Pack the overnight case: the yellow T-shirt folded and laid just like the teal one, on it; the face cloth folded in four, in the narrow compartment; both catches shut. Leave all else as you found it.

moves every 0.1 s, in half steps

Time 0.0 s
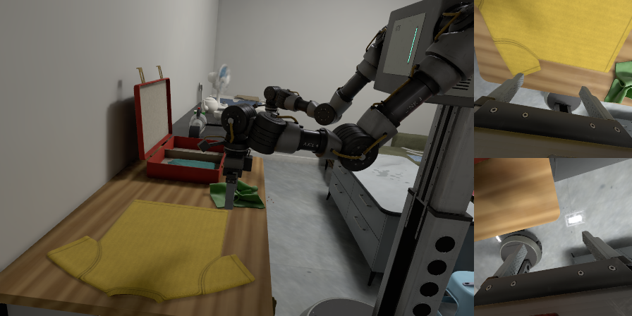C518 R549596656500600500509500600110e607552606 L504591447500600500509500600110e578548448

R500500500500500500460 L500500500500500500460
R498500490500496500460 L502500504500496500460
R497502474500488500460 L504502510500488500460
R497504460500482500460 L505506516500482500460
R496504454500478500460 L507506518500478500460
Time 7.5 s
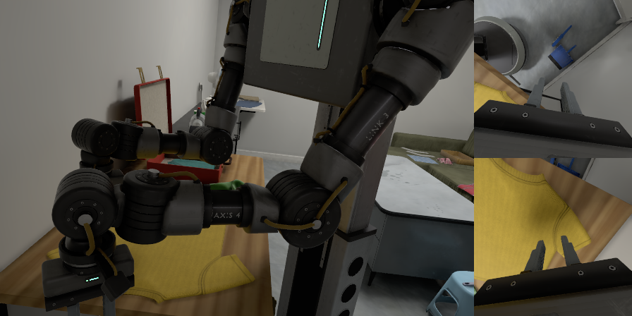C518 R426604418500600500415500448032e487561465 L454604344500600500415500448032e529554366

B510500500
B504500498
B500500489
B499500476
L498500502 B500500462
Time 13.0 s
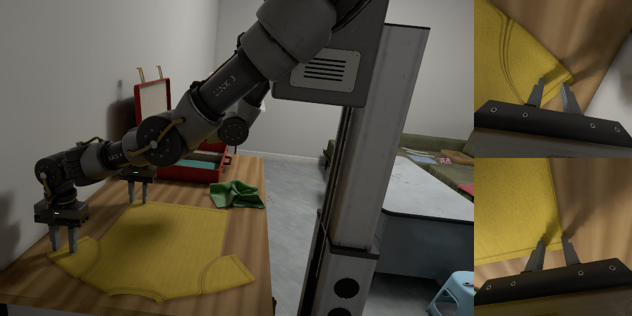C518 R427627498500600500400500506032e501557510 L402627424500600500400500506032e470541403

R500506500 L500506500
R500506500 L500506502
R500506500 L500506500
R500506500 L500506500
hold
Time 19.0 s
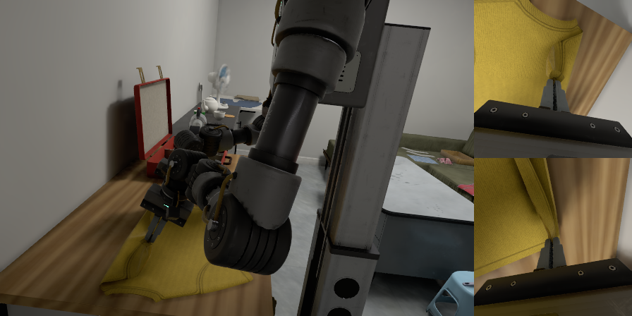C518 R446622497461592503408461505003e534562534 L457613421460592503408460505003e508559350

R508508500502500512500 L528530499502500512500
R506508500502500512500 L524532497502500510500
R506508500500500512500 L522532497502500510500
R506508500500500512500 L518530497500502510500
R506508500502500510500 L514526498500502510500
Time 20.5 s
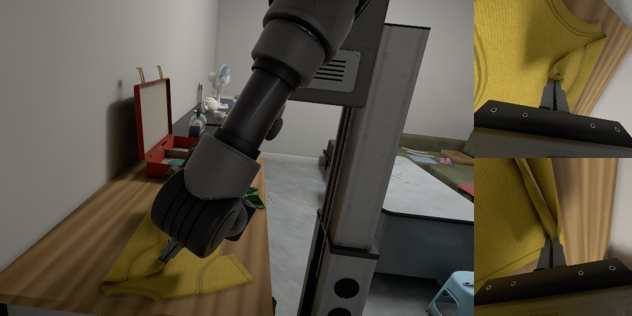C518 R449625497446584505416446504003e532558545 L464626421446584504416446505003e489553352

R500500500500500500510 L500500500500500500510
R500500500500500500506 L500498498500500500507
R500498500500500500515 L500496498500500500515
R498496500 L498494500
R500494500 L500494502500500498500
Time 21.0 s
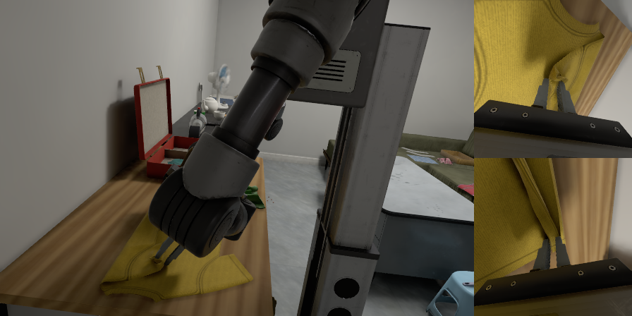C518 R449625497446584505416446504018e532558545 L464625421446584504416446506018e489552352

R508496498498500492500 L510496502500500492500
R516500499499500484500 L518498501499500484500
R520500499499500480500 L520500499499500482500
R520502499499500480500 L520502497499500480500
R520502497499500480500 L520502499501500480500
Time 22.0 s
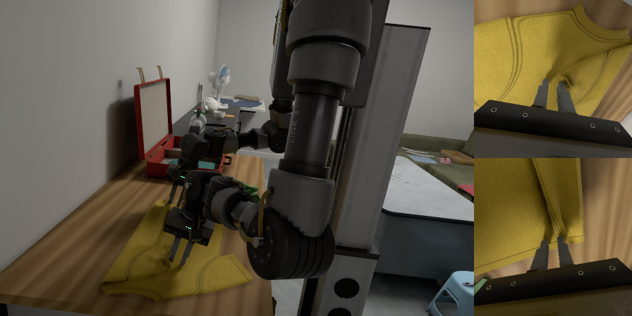C518 R458626496477597501403477505018e541564527 L474625420477597502403477506018e524562352

R520502499499502480500 L518504499499500480500
R520504499501502480500 L518504499499500480500
R520504499501500480500 L520502499499500480500
R520500499499500480513 L522500499499498482514
R526484497498500486500 L526484499498498488500
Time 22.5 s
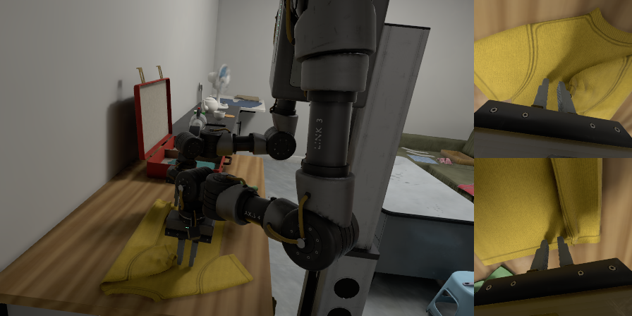C518 R464626496494600500400494506019e541566511 L480626420495600501400494505018e539565366

R532468497500500490500 L532468499498500492500
R538464497500500494500 L536464497498500494500
R538468497500500496500 L538468497498500494500
R538476499500500496500 L536476497
R534484499500500496500 L536484499500500496500
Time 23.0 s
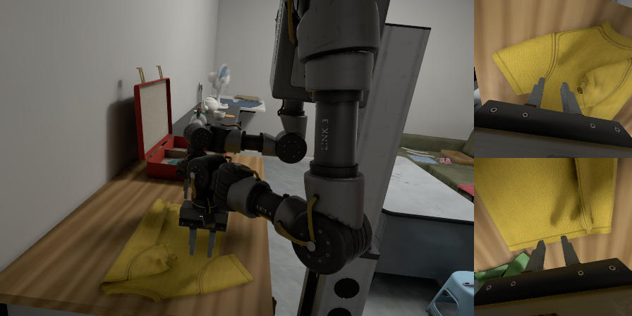C518 R474618496499600500400499506031e549566502 L489618419499600500400499506032e543564363

R534490497 L536490499
R534492497 L536492499e515494484
R534494497 L534494497e511494480
R534494497 L532496497e509494478
R530496499 L532496499e507494480
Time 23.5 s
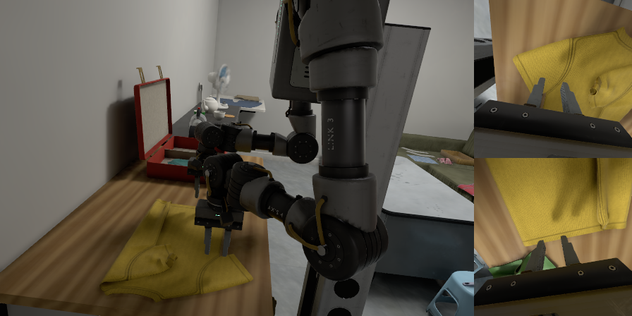C518 R483616495500600500400500506031e558564500 L498616419500600501400500506032e546562358

R528496499 L530496499
R528498499 L528498499
R528498497 L528498499
R528498497 L526498497
R524498499 L524498499
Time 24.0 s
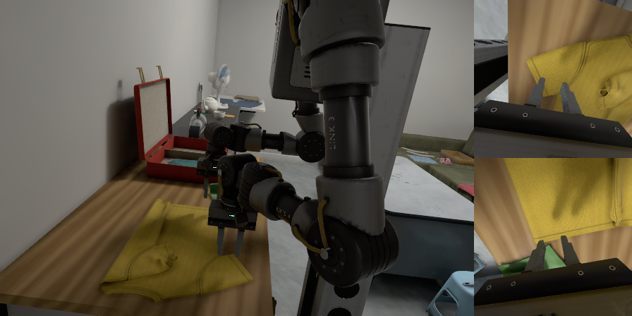C518 R490615494500600500400500506031e565563500 L506615418500600501400500506032e547561352

R522500499 L522498499
R520500499 L520498499
R520500499 L520500501
R518500501 L516500499
R510500500 L510500498
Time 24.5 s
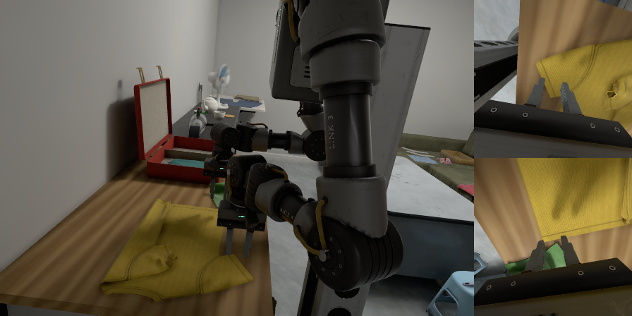C518 R495615494500600500400500506031e570561501 L511615418500600501400500506032e546560348

hold
hold
hold
R502506500500500498497 L502506502500500500496
R504514500 L504514500
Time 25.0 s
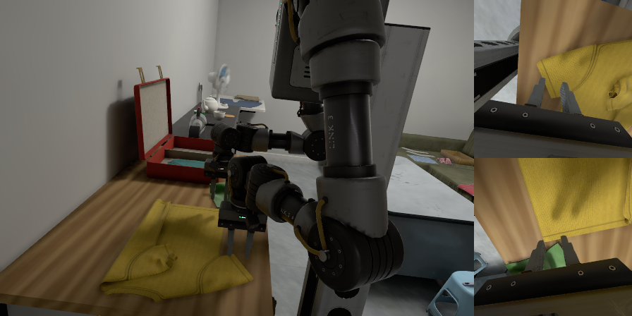C518 R496616494501600500400501506029e571561501 L511616418500600501400500506028e546560348

R504520500500500500500 L504522500
R504524500 L506524500
R504526500 L506526500
R506528500 L506528500498500500500
R504526500 L508528500
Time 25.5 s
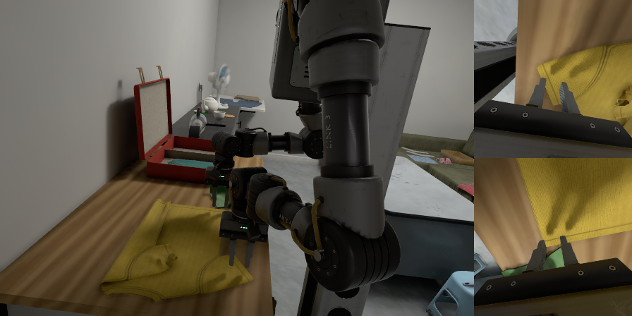C518 R497623494500600500400500506028e570562508 L513623418500600500400500506028e544560348

R504524500 L506526500
R504522500 L504520500
R504518498 L504516500
R504510500 L504510500
hold
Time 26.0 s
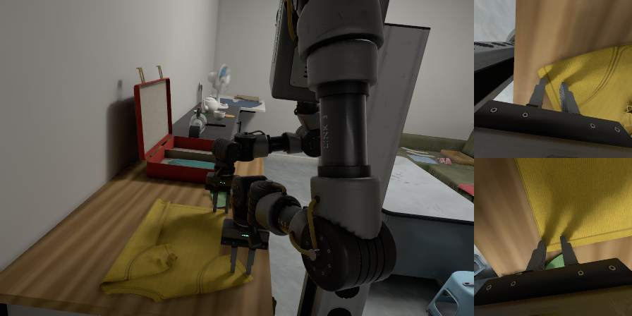C518 R498627494500600500400500506028e570562515 L514627418500600500400500506028e543560347

hold
hold
R500500500 L500500500
R500502502 L500502500
R500506502 L500504500
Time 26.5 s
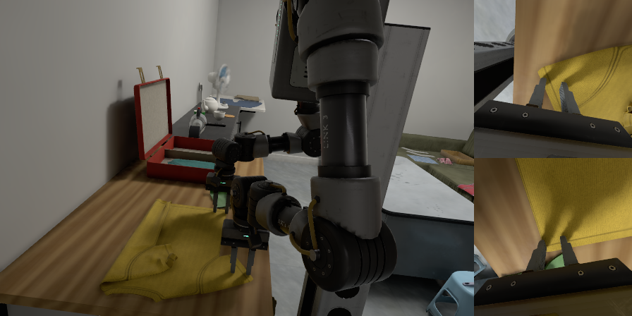C518 R498628494500600500400500506028e570562515 L514628418500600500400500506028e543560347

R500506500 L500506500
R500504500 L500506500
R500504500
R498506500 L500506500
L496506500
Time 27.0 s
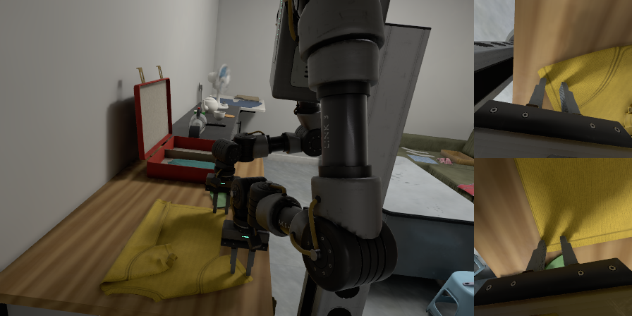C518 R498628494500600500400500506028e569562516 L514628418500600500400500506028e543560348

R496504500500500498493 L496504500500502500494
R494504500 L494504500
R494504500 L492504500500500500490
R494504500500500500497 L492504500
R494504502500500500492 L494504500500500500497
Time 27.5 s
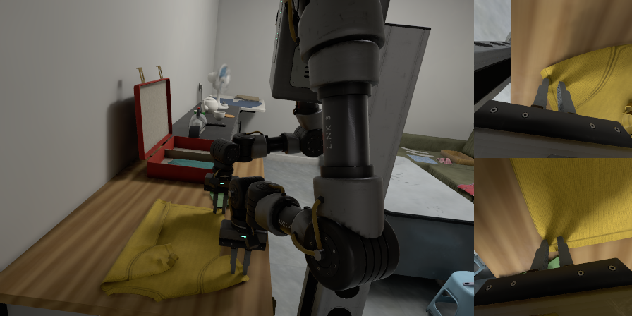C518 R496628494500600500400500506014e568562515 L512628418500600500400500506015e544560349

R494504502 L494506500
R496506502500500500497 L494504500500500500495
R494506502 L492504500
R494504502500500498497 L494504500498500500497
R494504502 L494504500
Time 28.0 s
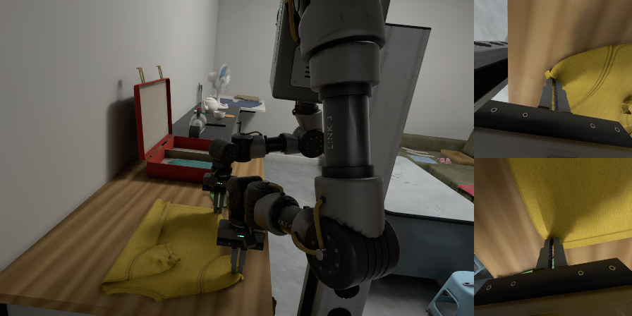C518 R495628494501600500400501506005e567562514 L511628418500600500400501506006e545560350

R496504500500500500495 L494506500500500500495
hold
L500504500
hold
hold
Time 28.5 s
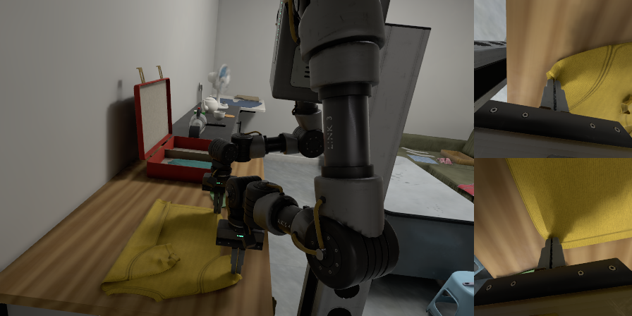C518 R495628494500600500400500506002e567562514 L511628419500600500400500506002e545560350

hold
hold
hold
R498502500 L496496498
R498498502 L494486500
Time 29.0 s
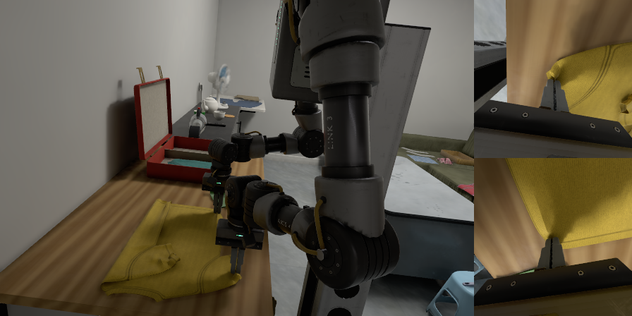C518 R495628494500600500400500506002e567562514 L510627418500600500400500506002e545560350

R496496502 L492480500
R496494500 L492474500
R496492500 L490472502
R496490500 L486470502
R494490500 L480470501
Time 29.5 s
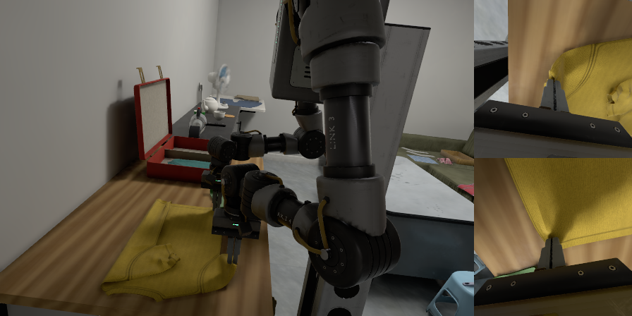C518 R494626494500600500400500506002e567563511 L507620418500600500400500506002e547560351

R494490500 L478468503
R492488502 L474468501
R490488502 L470468501
R488490500 L466470503
R488490500500500498500 L464472503
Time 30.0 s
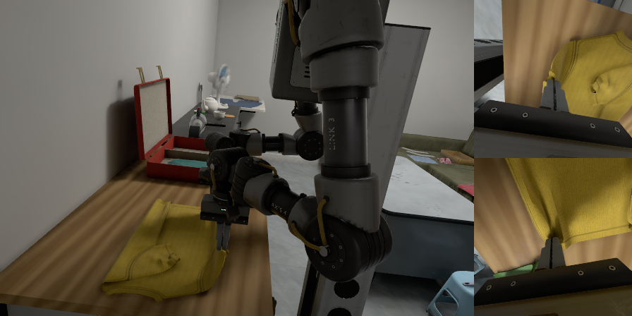C518 R491623494500600500400500506002e566563507 L500612419501600500400501506002e547562357

R486490502500500496500 L458472505
R486490502500500494500 L454474502
R484492501500500492500 L452480502
R484494501498500490500 L452484502
R484494501500500490500 L448486504
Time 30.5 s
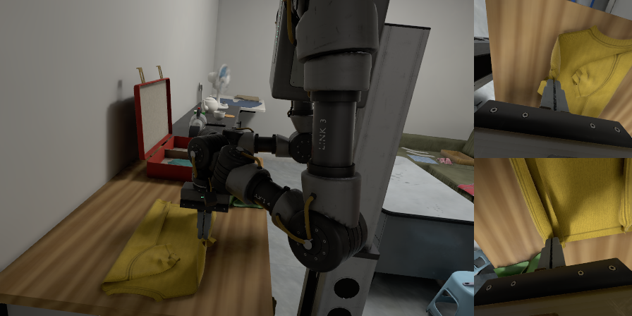C518 R487621495507600499400507506002e560564499 L487606420501600500400501506002e542564365

R484494501500500490500 L446490504
R484498501500500490500 L446496504498500496500
R482500501498500492500 L448502504498500490500
R482500501498500492500 L448506504498500488500
R484500499498500490500 L448508504498500488500
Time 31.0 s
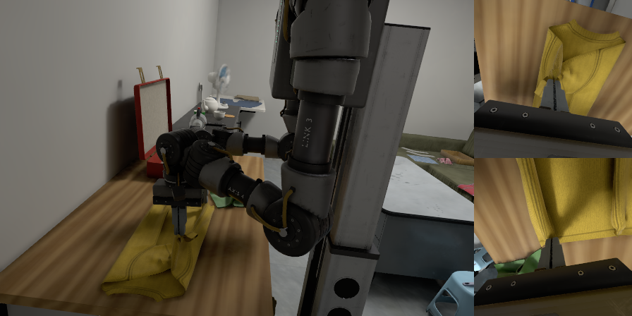C518 R483620495515599498401515506001e551565495 L473606421508600499400508506002e533566377

R486502500500500490500 L452512502498502488500
R486504500500500490500 L456518503498502488500
R486506502500500492500 L458522503498500488500
R488506502498500492500 L460522503498500490500
R490506502498500492500 L466524501500500490500
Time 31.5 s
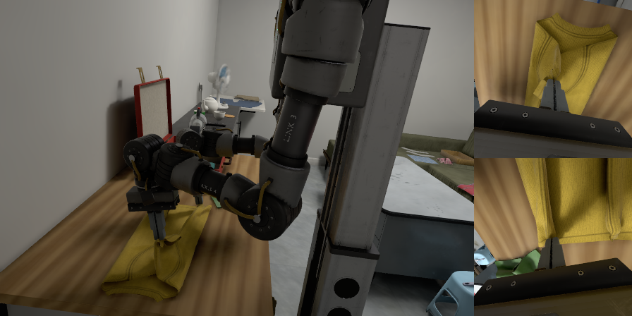C518 R479622495524597497403524505001e543565494 L461611422519598498402519506002e521565387

R490508500500500492500 L470528503500500490500
R492508500500500492500 L474528501498500490500
R494508500500500492500 L476528501498500492500
R494508500498500494500 L480528501498500492500
R494508500498500494500 L484528501500500492500
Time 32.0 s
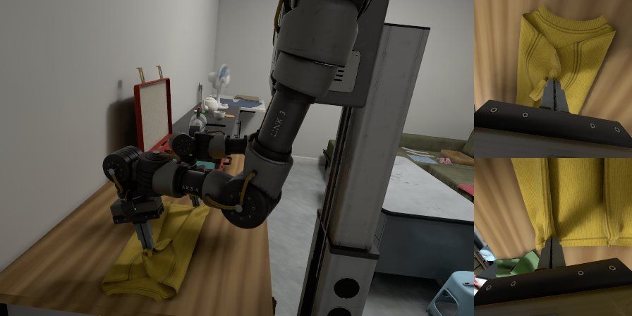C518 R477624495530595497405530505001e537565495 L455619422528596497404528506002e512563392

R494508500500500494500 L486526502500500492500
R496508500500500494500 L490524500498500492500
R498508500 L490522500498500494500
R498506500500502496500 L494518500500500496500
L498510500
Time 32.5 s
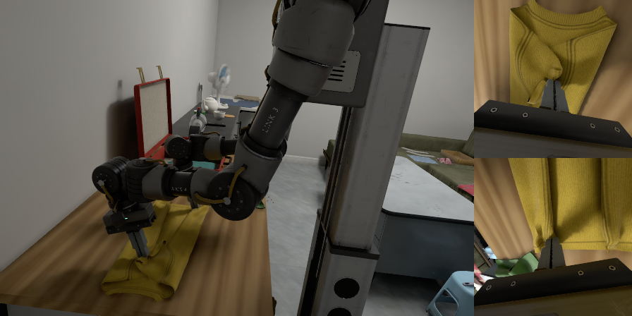C518 R476626495534594497406535506001e533565495 L453625422534594497406534506002e506561396

hold
hold
hold
L500500500500500498500
hold
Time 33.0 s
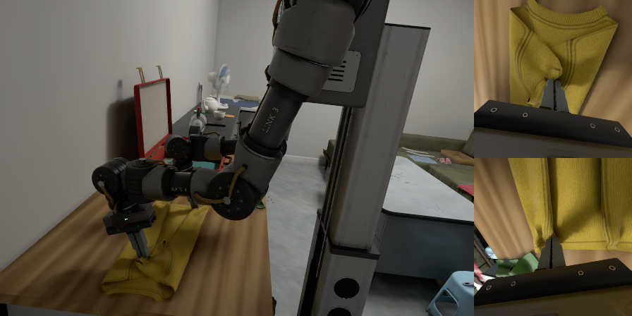C518 R476626495534594497406535506001e533565496 L453625422534594497406534506002e506561396

hold
hold
hold
hold
hold
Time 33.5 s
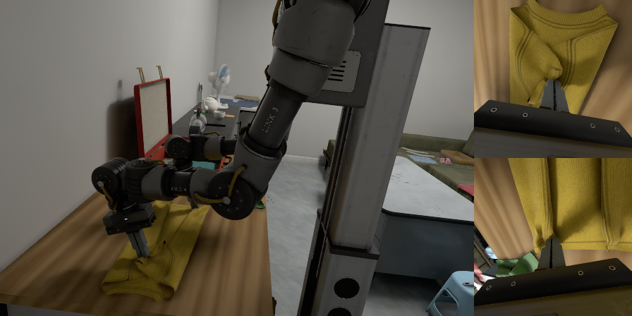C518 R476626495534594497406535506001e533565496 L453625422534594497406534506002e505561396

hold
R498498500500500500510 L500500500500500500510
R496498500500500500514 L500500500500500500514
hold
R496500502 L498498500500500502500
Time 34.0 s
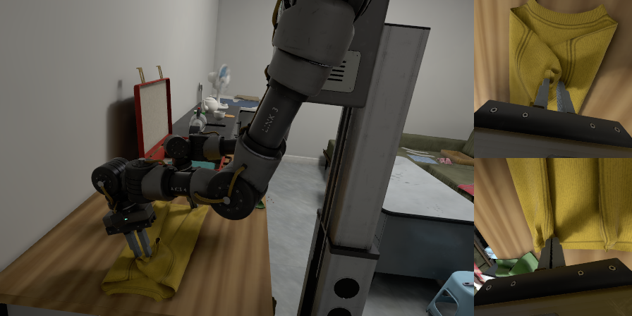C518 R476626495534594497406534506001e532565496 L453625422534594497406534506016e505561396

R488500502500498506500 L492498500500500506500
R482500501500498510500 L488500502502500510500
R482500501502500512500 L484500501502500512500
R482500501502500514500 L484500501502500512500
R482502501502500514500 L484502501502500514500
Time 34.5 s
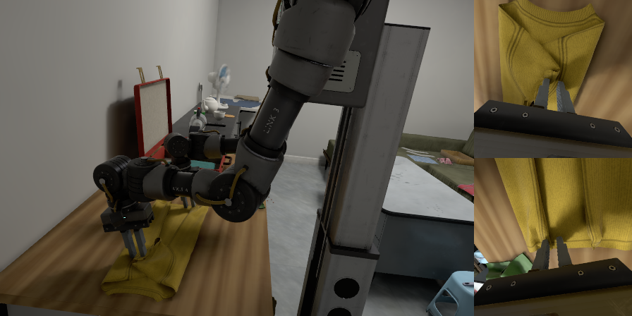C518 R471626496525597498403525506015e533565497 L449625422525597498403525506016e506562395

R480502499500500514500 L484502501502500514500
R480502499500500514500 L484502499502500514500
R480502501502500514500 L482502499502500514500
R480502501502500514500 L484502499502500512500
R480502501502500514500 L484502501502500512500
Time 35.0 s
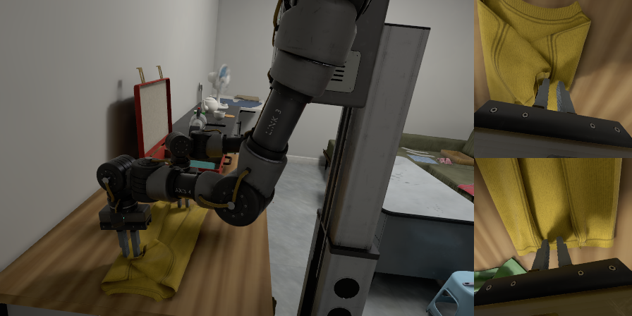C518 R466626496512599499401512506015e534566501 L444625423513599499401513506016e508563392

R480502501502500514500 L484502501502500514500
R480502503502500514500 L484502501502500514500
R480502501500500514500 L484502501502498514500
R480496501500502514528 L482498501500500514528
R478474497499510518500 L474478501500512514500
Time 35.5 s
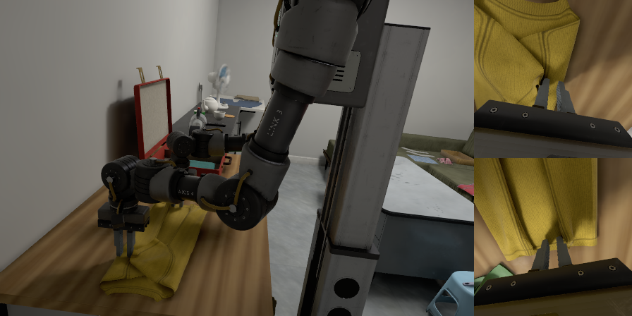C518 R460626496499600500400499507015e535566506 L440625423500600499400500507017e510563390

R478452493501520524500 L464456501502522514500
R478452489499524524500 L462454503500526514500
R480462485495526522500 L466466503498528514500
R481476479489526516500 L468478501494528510500
R483484473484524511500 L468484499490526506500
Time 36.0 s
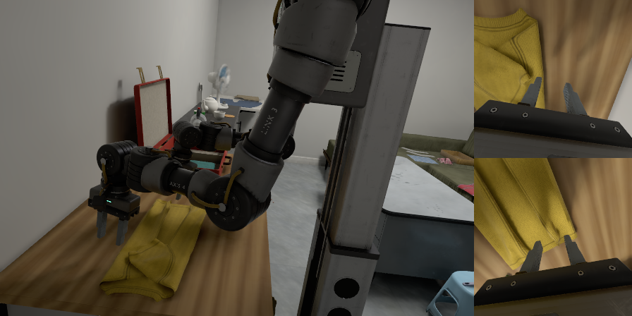C518 R455616492481598497406482530043e540566510 L430616424488599498406490532044e505563386

R481488467480524509500 L470488499488524504500
R483490463480522507500 L470490497490524504500
R483490459482522507500 L472490499490524504500
R485490457482522507500 L474490499490522506500
R485492455482520507500 L474490499490522506500
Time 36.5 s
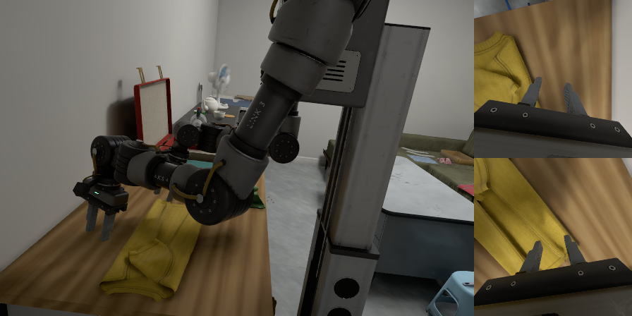C518 R450613482472595484416484552043e542566500 L423613423483598491415490553044e497560384

R485494455484518507500 L476494497492520504500
R484494451484518507500 L476494497492520504500
R484494449484518507500 L478494497492520504500
R486494449486518508500 L478494497492518504500
R488494452486518506500 L478494497492518502500
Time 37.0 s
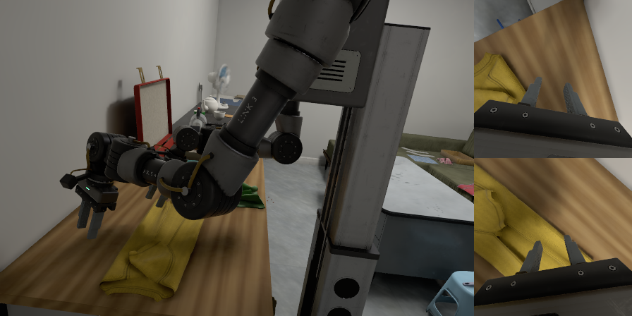C518 R446612469463590477427487568043e543565496 L417612422478597486427493568044e491558382

R488494452486516506500 L480496497492516502500
R488496450486514506500 L480496497492516504500
R488496450488514506500 L484498497494516504500
R488496452490514506500 L484496497494516502500
R490496454490514506500 L484496497494514502500
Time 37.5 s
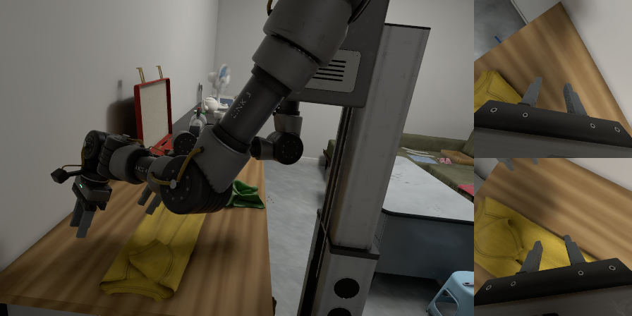C518 R443611455455585473438492578043e542565493 L412611422474595484438496578044e486555381

R489496456490512506500e492498494 L484498499494512502500
R489498458490512504500e488500502 L486500500494512502500
R489498458490510504500e488500500 L486498498496512504500
R491498460490510504500e488500500 L488498498496510502500
R493498462492510504500e486500502 L490498498496510502500
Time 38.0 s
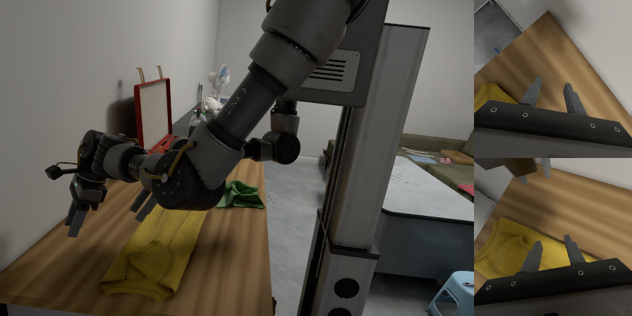C518 R440610444449580470447498585043e539565492 L408610421470594482446499584044e483554380

R493498466494508504500e488500500 L492500498496510502500
R495498470494506502500e488500498 L492500498496508502500
R497498482496504502500e492500500
R498500494e498500502
Re500500502 L500500500
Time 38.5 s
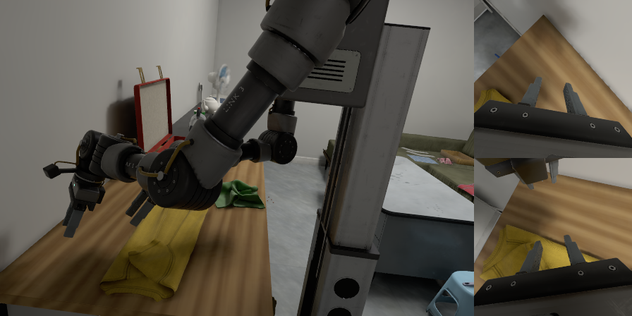C518 R439610439446579470450500587043e537565492 L407610421468593481450500587044e481553379

hold
hold
Re494502512
Re489502522
hold
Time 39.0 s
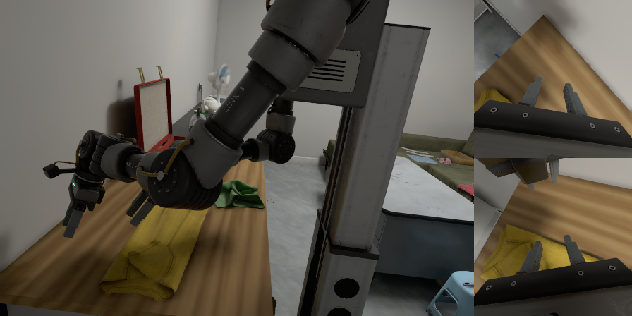C518 R439610439446579470450500587043e536565495 L406610421468593481450500587044e481553379

hold
hold
hold
B499500497
B496500487
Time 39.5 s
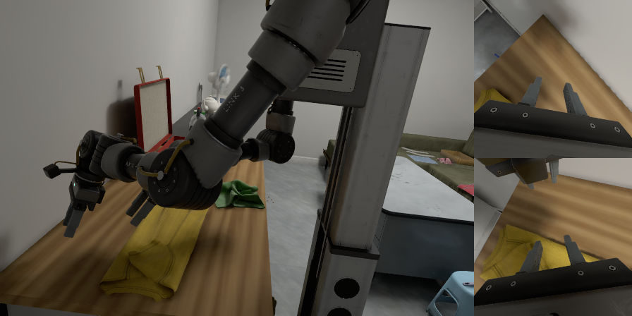C518 R439610440446579470451500587043e536565495 L407610422468593482451500587044e481553379

B492500473
L502498504 B488500459
R504498504 B484501447
L502498504500502500500 B480501437
B478501431
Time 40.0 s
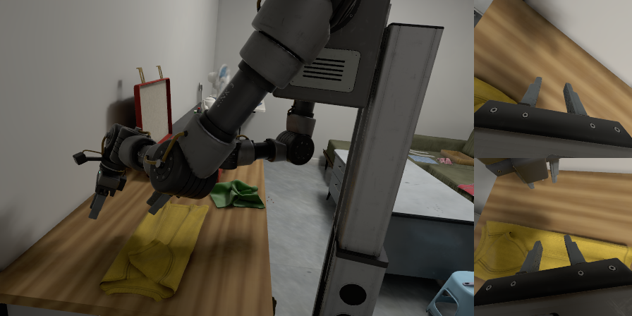C518 R449610459442579480467500595043e552565496 L413611448465593488468500595044e479553391

L502498500 B478501427
B477502425
B477502426
B479501433
B482501440
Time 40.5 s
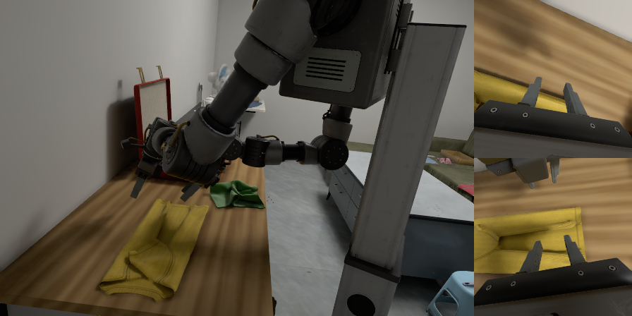C518 R469610484438578496494500600043e578565492 L432610482463593498495501600044e480553410

B484501449
B487501460
L498502498 B492501474
R498500498 B497500488
L496502498
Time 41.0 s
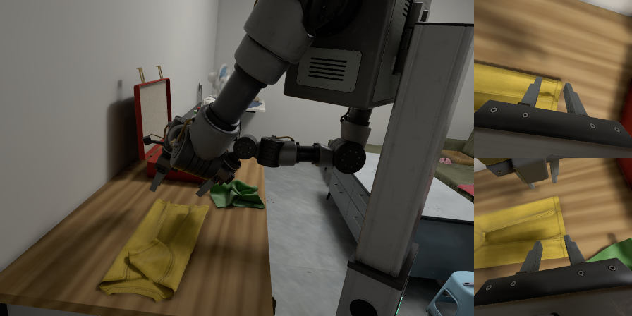C518 R479610492438578503505500600043e590565488 L441610494463593502506500600044e482553419

L496502498
hold
hold
hold
hold
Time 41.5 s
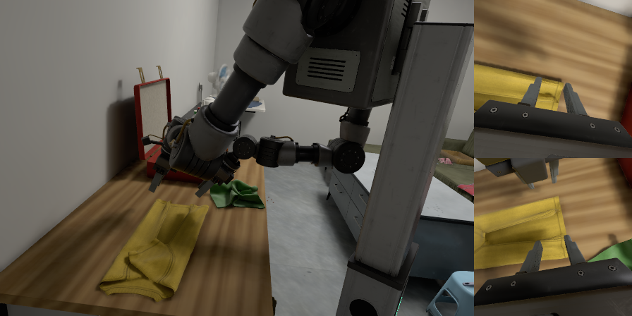C518 R478610492438579503505500600043e589565488 L441610494463593502505500600044e482553418

hold
R502506502500500498494 L502506502500500498494
R506512502500498496500 L506510502500500494500
R508516504500498494500 L508514504500500492500
R510518504500498492500 L508516506500500492500
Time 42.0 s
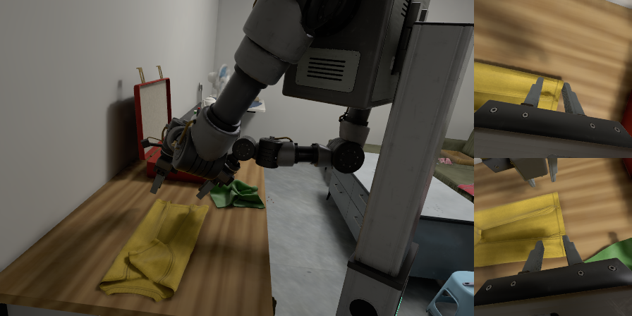C518 R479612492441581503504499600037e589565488 L442613495467594502506500600038e483553420

R508522504498496490500 L508520504498500492500
R508524504498496490500 L510522504498500490500
R506524502500496490500 L506524504500500490500
R506526502500496490500 L506524502500500488500
R504526500500498490500 L506524502500500490500
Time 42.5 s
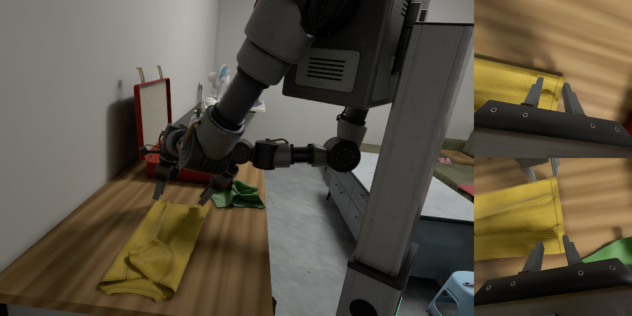C518 R481619493448586500500500600037e587565489 L444619496477597501506500600038e486553424

R504526500500498490500 L504524500500500490500
R502524500500498490500 L502526500498500492500
R502522500500498492500 L502524500500500492500
R502518500498498494500 L502520500500500494500
R502514500498498494500 L504516498500502494500
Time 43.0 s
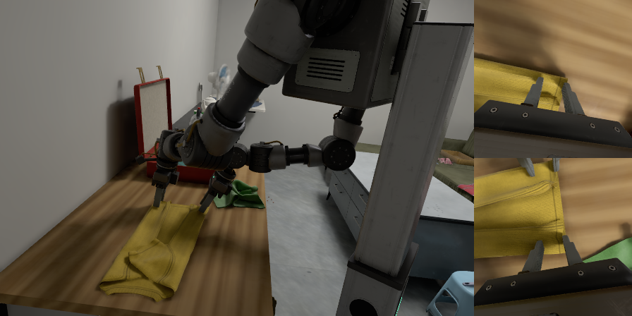C518 R481625493455589499498500600037e583564489 L445625496484599501506500600038e487552428

R500508498500500496500 L502508500
L500504500
R500500500 L500500500
hold
L500500500
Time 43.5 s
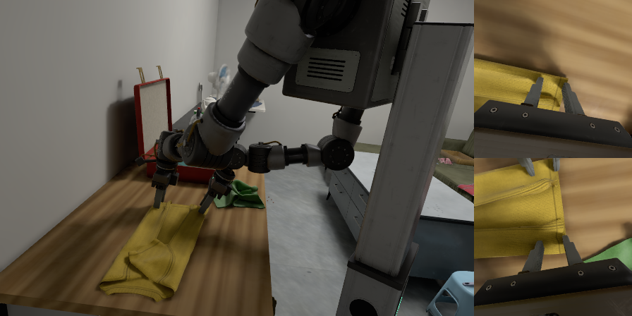C518 R481626493456590499498500600037e582564490 L445626496485599501506500600038e487551428

R500502500 L500502500
R498504500 L500504500
R498504500 L500506500
R498504500 L498506500
R498506500
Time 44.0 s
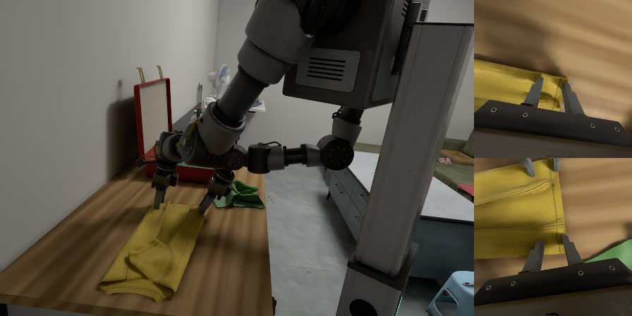C518 R481626493456590499498500600037e582564490 L445627496484599501506500600038e486551429

R498506500 L500504500
R498506500 L498506500
R498506500
R498506498 L498506498
R498506496500500500494 L498506496500498500494
